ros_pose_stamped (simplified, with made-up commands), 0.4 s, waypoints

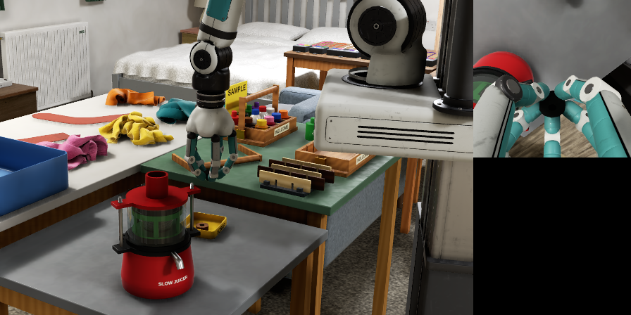R 403 -110 217, 0 0 -100, -88 47 0, 20, tips 0 -19 146, 18 -6 146, 11 15 146, -10 15 147, -17 -6 146. Base. Camera 100 1291 712, 16 -94 -31, -98 -18 3
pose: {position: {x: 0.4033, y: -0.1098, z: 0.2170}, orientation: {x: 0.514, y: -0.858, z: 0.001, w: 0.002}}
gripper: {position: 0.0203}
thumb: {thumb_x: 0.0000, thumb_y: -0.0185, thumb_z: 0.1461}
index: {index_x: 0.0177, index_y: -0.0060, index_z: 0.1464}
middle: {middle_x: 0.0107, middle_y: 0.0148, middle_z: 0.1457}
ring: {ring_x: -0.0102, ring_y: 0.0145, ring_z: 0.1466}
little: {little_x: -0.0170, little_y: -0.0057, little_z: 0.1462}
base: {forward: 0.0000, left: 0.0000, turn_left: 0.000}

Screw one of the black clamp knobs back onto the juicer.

pose: {position: {x: 0.4261, y: -0.0518, z: 0.2455}, orientation: {x: 0.584, y: -0.812, z: 0.001, w: 0.002}}
gripper: {position: 0.0056}
thumb: {thumb_x: 0.0000, thumb_y: 0.0013, thumb_z: 0.1341}
index: {index_x: -0.0109, index_y: 0.0038, index_z: 0.1262}
middle: {middle_x: -0.0059, middle_y: -0.0065, middle_z: 0.1277}
ring: {ring_x: 0.0072, ring_y: -0.0109, ring_z: 0.1258}
little: {little_x: 0.0108, little_y: 0.0019, little_z: 0.1262}
